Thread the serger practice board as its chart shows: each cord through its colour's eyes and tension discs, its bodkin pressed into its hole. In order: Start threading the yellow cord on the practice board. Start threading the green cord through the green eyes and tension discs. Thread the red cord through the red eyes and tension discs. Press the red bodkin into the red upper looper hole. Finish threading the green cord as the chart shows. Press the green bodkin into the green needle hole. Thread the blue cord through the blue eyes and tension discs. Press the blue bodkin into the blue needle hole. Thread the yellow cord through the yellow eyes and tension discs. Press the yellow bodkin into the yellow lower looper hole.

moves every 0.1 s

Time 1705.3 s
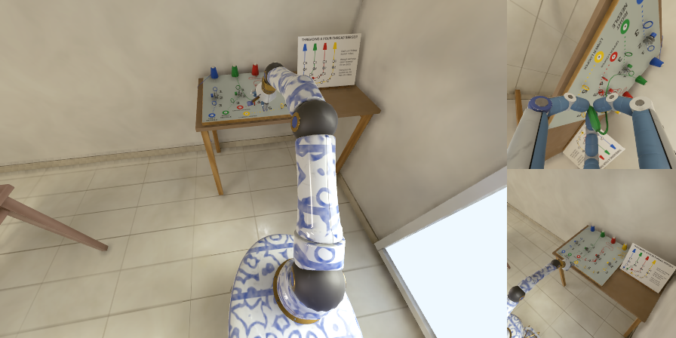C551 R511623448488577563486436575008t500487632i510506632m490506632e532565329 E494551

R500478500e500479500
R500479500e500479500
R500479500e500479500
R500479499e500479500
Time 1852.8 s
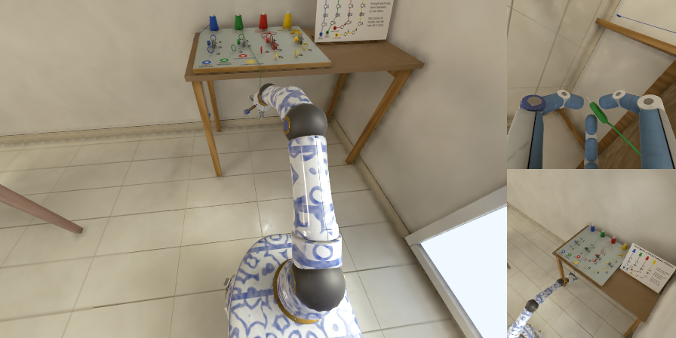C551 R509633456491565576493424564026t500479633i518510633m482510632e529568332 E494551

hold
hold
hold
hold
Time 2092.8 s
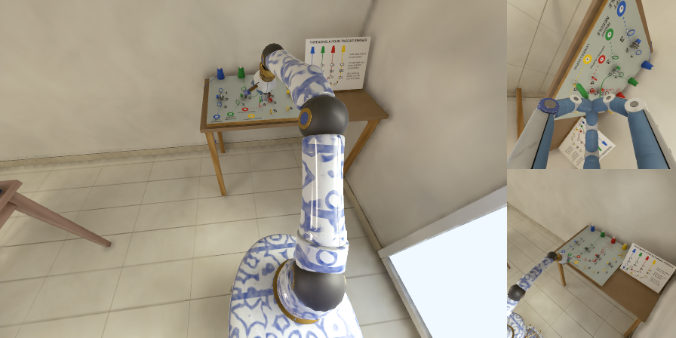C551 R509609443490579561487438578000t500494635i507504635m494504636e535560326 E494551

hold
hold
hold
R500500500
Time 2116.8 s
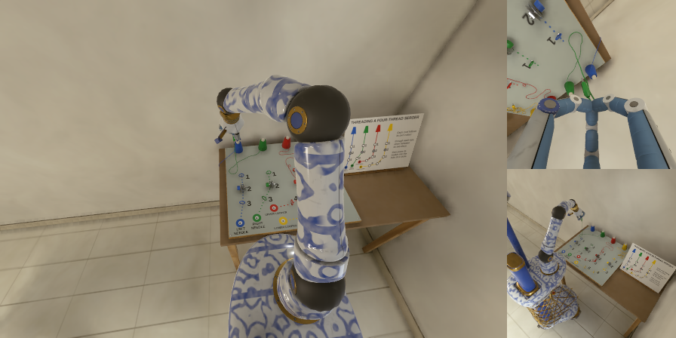C551 R480633402495588547450457575000t500494635i507504635m494504636e526548311 E494551

R513515506497492495500
R514516507497492496500
R513516507497492496500
R513515508497491496500
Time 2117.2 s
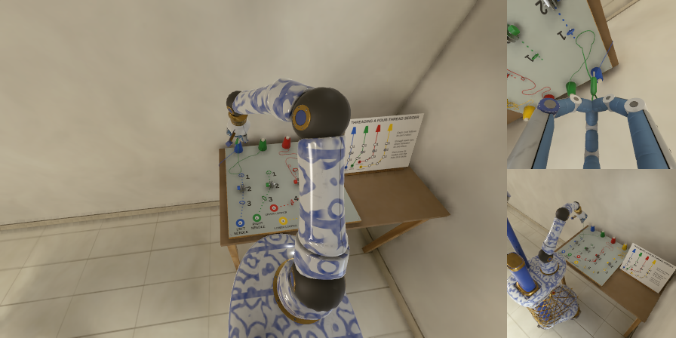C551 R485641405495591542439464570000t500494635i507504635m494504636e529551316 E494551

R513516508497491495500
R512516509497492496500
R510516511497492496500
R509516511497491496500
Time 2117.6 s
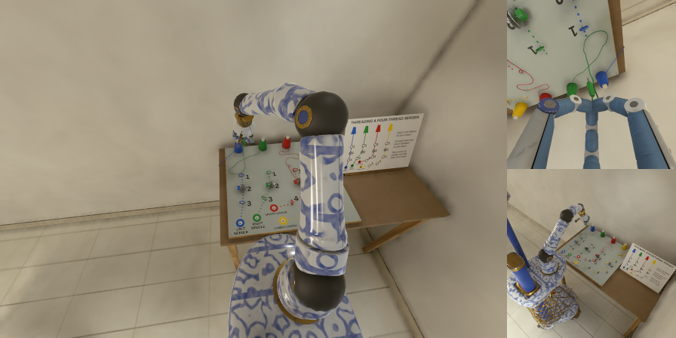C551 R490648409496593537428472563000t500494635i507504635m494504636e532557323 E494551

R508516512497491496500
R507516513497492497500
R506517514498493497500
R506516514498493497500
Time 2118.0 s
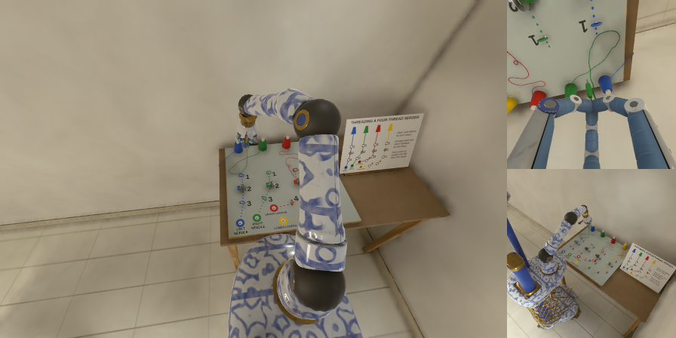C551 R494655414496595532419479554000t500494635i507504635m494504636e533565329 E494551

R506515514498493497500
R506516514498493498500
R506516514498494498500
R507515513498494498500
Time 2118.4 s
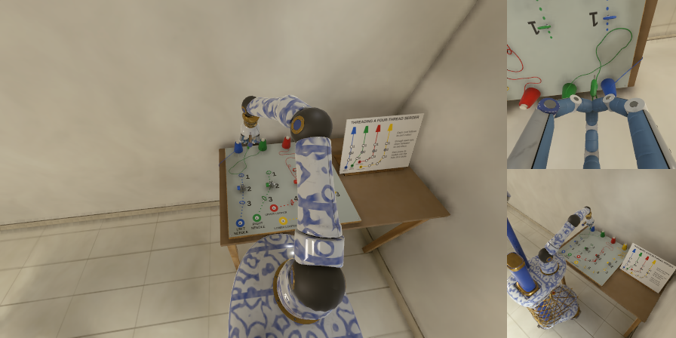C551 R496662421497596527413484546000t500494635i507504635m494504636e534574336 E494551

R507515512499494498500
R509516512499495498500
R511516509499496498500
R512517507499496499500
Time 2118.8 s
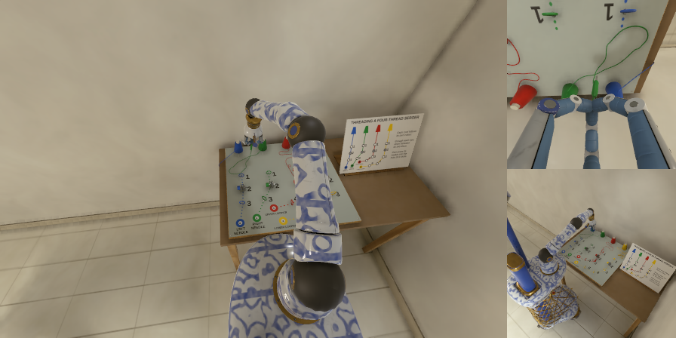C551 R500669425497597524409488540000t500494635i507504635m494504636e534583340 E494551

R513516504
R514516502
R514515500
R514514499
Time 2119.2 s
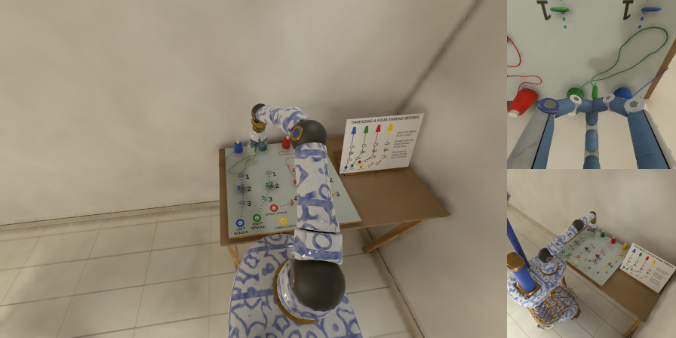C551 R506676426497597524408488538000t500494635i507504635m494504636e537586342 E494551

R511511499
R509508499e508504501
R506505499
hold
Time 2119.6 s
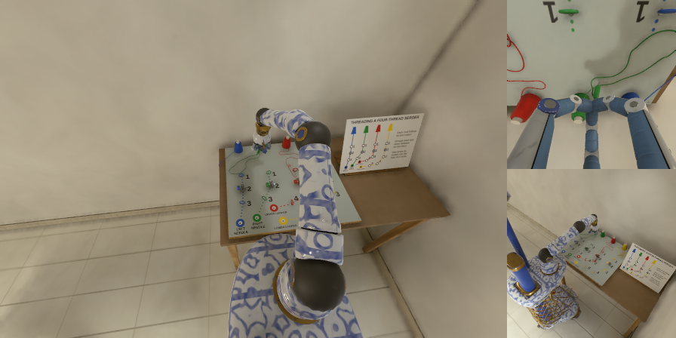C551 R510680426497597524408488538000t500494635i507504635m494504636e540588342 E494551

hold
hold
R500499500
hold
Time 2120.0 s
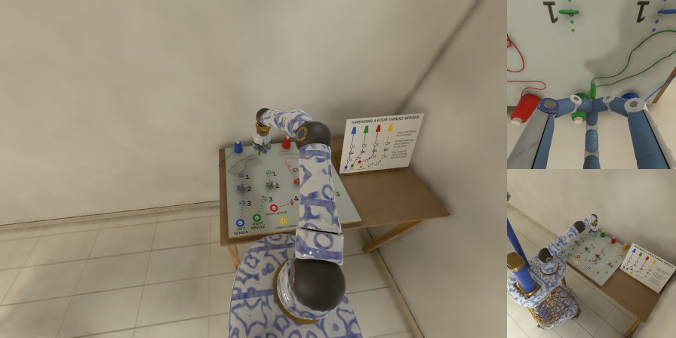C551 R510680426497597524408488538000t500494635i507504635m494504636e540588342 E494551

hold
hold
hold
hold
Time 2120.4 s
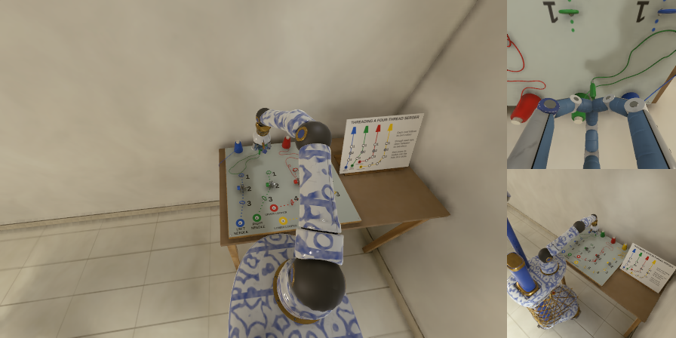C551 R510680426497597524408488538000t500494635i507504635m494504636e540588342 E494551

hold
hold
hold
hold
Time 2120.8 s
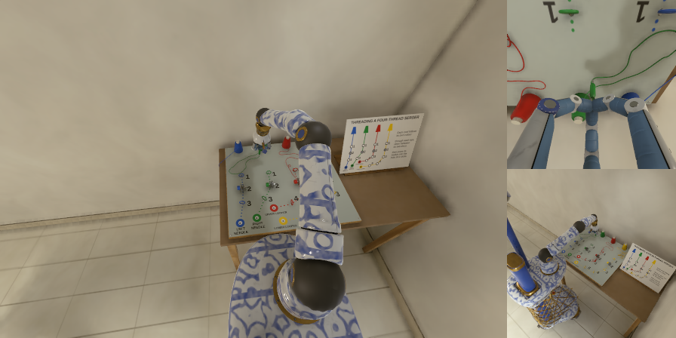C551 R510680426497597524408488538000t500494635i507504635m494504636e540588342 E494551

hold
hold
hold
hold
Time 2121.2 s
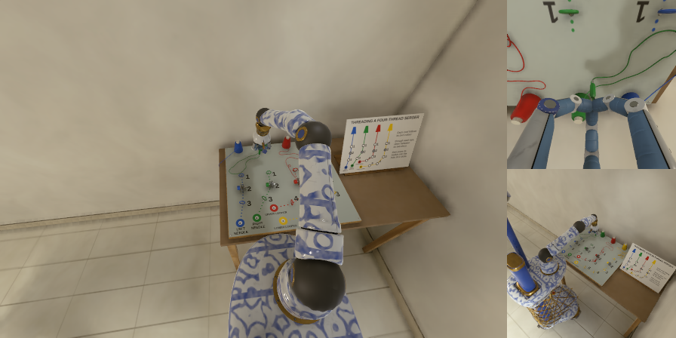C551 R510680426497597524408488538000t500494635i507504635m494504636e540588342 E494551

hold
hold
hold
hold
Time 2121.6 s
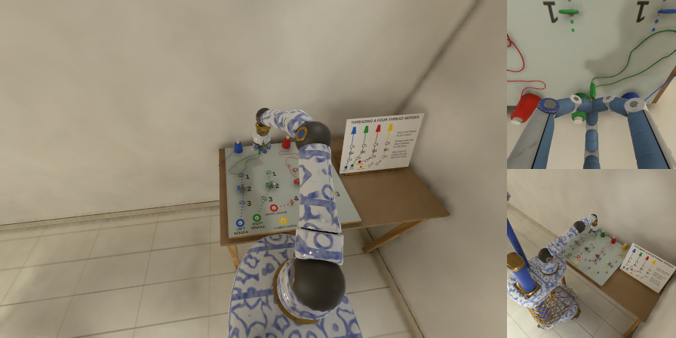C551 R510680426497597524408488538000t500494635i507504635m494504636e540588342 E494551

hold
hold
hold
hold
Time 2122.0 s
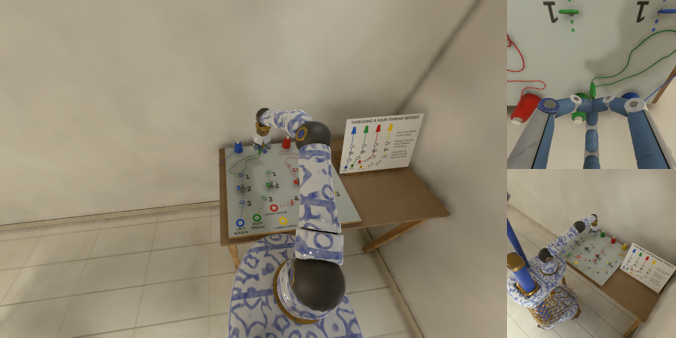C551 R510680426497597524408488538000t500494635i507504635m494504636e540588342 E494551

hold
R501501498
R502501496
R503501495
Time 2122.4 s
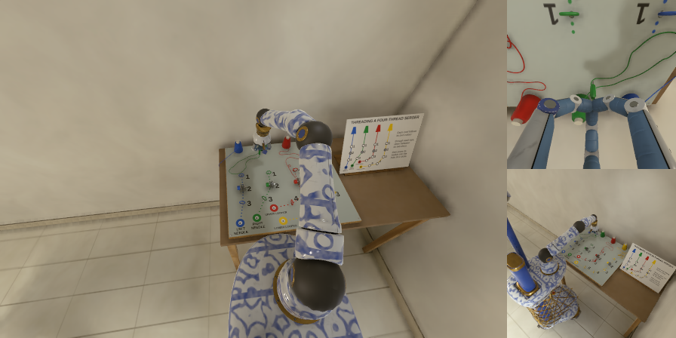C551 R510681425497597524408488538000t500494635i507504635m494504636e541587341 E494551

R504502495
R505503494
R505503492
R505503492
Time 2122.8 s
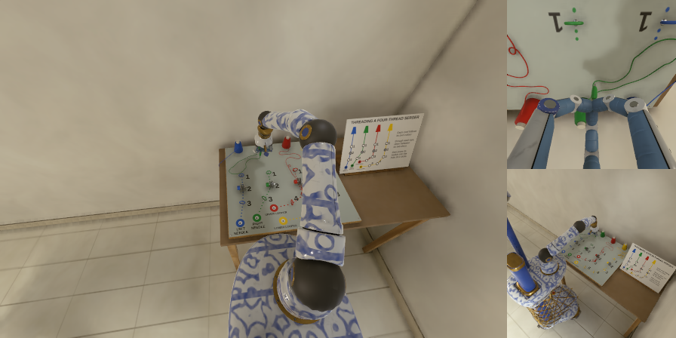C551 R512682422497597524408488538000t500494635i507504635m494504636e543585340 E494551

R505503492
R505504491
R505503491
R506503491
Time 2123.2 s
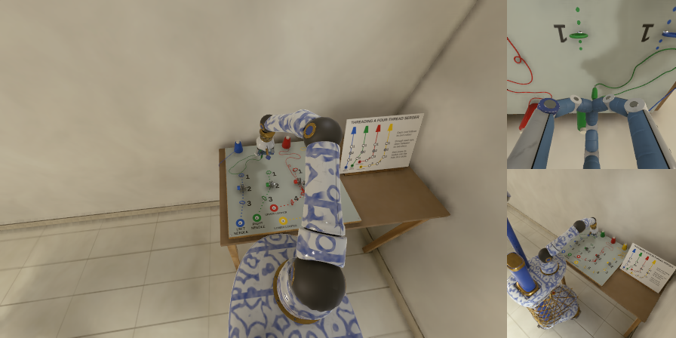C551 R514683419497597524408488538000t500494635i507504635m494504636e545582339 E494551

R505504492
R505504492
R505503492
R506504491
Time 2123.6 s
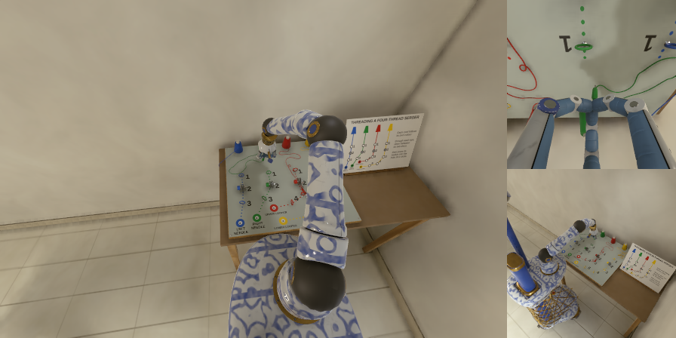C551 R517685415497597524408488538000t500494635i507504635m494504636e546580338 E494551

R505504492
R505504492
R505504492
R504504494
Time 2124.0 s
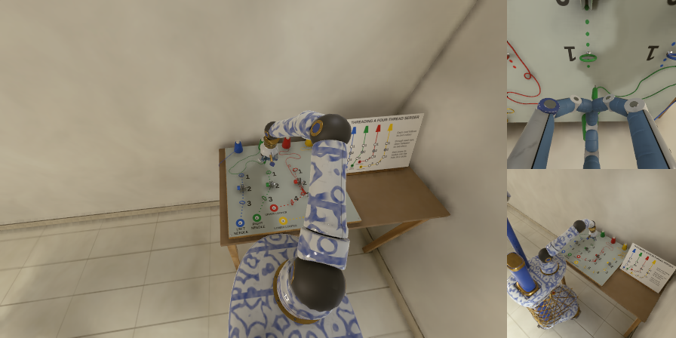C551 R519687411497597524408488538000t500494635i507504635m494504636e548578337 E494551

R503503495
R503503496
R503503496
R502503497
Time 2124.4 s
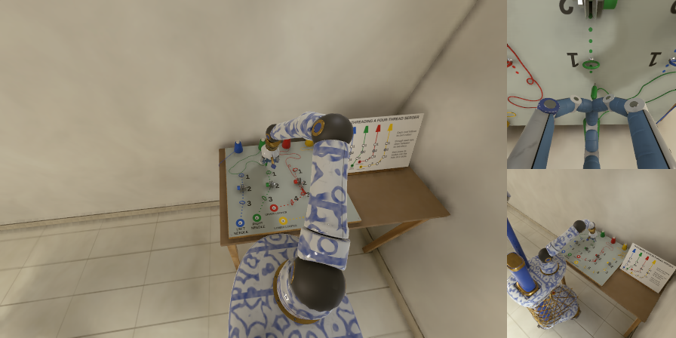C551 R520689409497597524408488538000t500494635i507504635m494504636e548578336 E494551

R501503499
R500502499
hold
hold
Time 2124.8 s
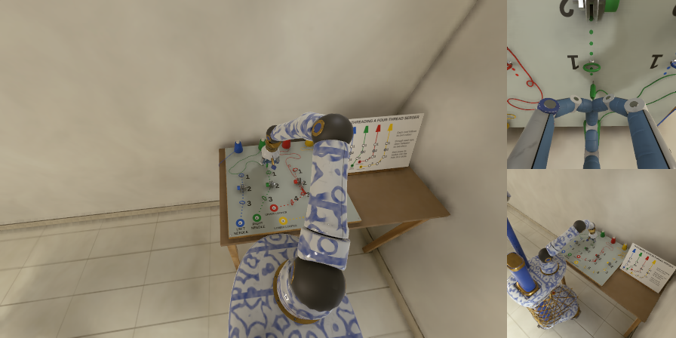C551 R520689409497597524408488538000t500494635i507504635m494504636e548578336 E494551

hold
hold
hold
hold
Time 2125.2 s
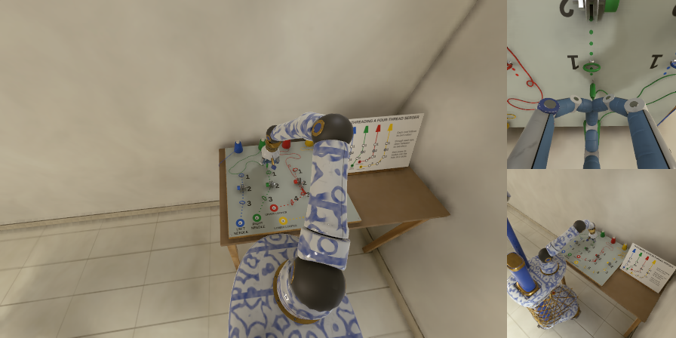C551 R520689409497597524408488538000t500494635i507504635m494504636e548578336 E494551

hold
hold
hold
hold
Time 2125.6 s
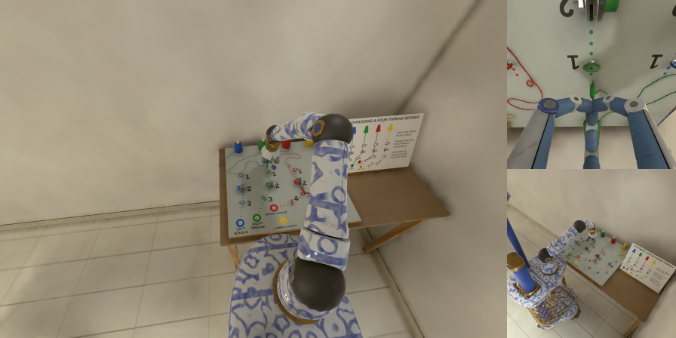C551 R520689409497597524408488538000t500494635i507504635m494504636e548578336 E494551

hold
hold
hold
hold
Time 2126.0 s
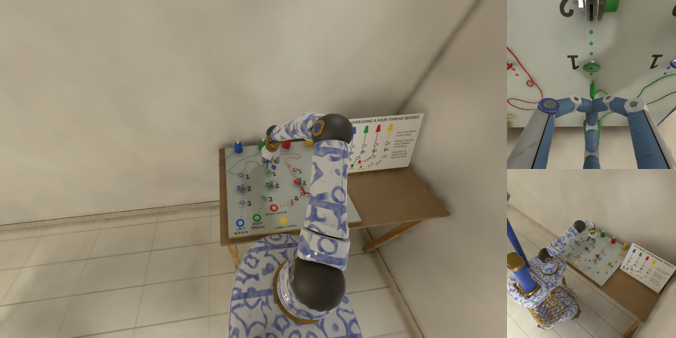C551 R520689409497597524408488538000t500494635i507504635m494504636e548578336 E494551

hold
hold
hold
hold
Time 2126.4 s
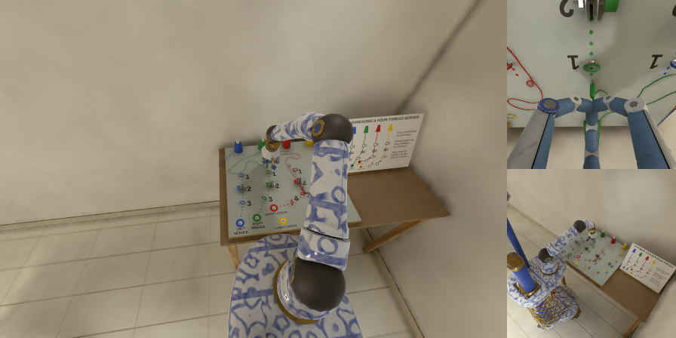C551 R520689409497597524408488538000t500494635i507504635m494504636e548578336 E494551

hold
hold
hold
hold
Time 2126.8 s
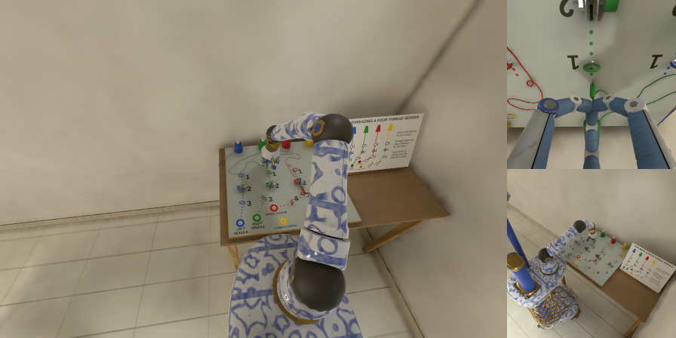C551 R520689409497597524408488538000t500494635i507504635m494504636e548578336 E494551

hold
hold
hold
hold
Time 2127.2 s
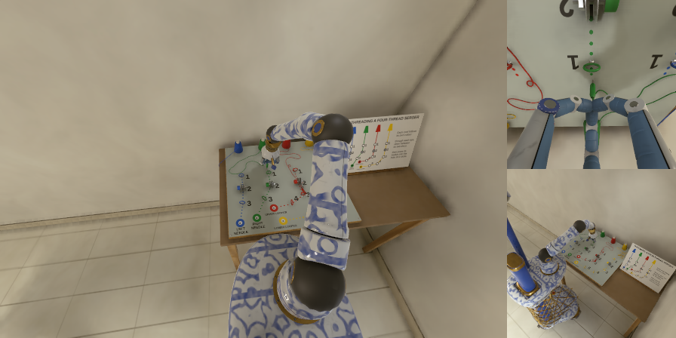C551 R520689409497597524408488538000t500494635i507504635m494504636e548578336 E494551

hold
R502499501500502500500
R504498501500503500500
R506498501500504500500
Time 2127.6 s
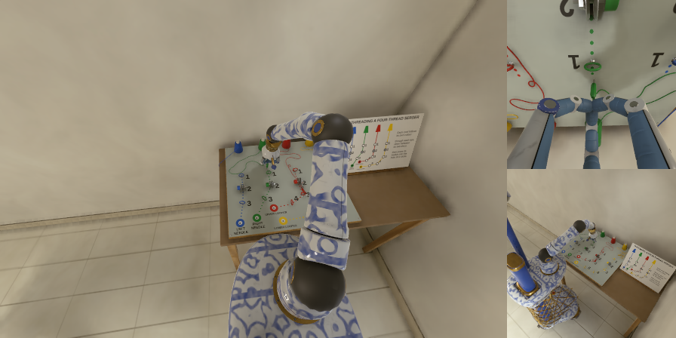C551 R521689409497597524409488540000t500494635i507504635m494504636e548578336 E494551

R507498501500506500500
R507498501500506500500
R507498501500506500500
R508499501500506500500
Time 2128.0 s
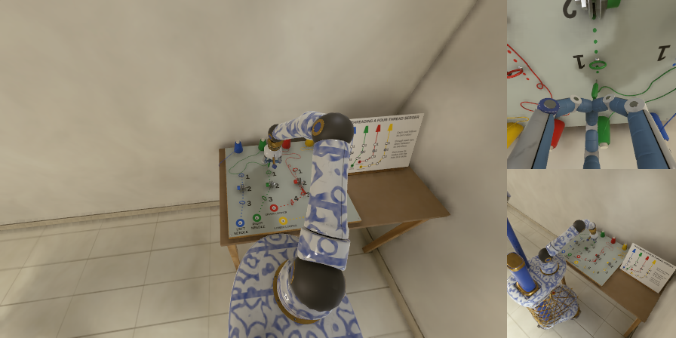C551 R524688410499597524413488548000t500494635i507504635m494504636e548577336 E494551

R507500501500506499500
R506500501500505499500
R504501501500504500500
R503502500
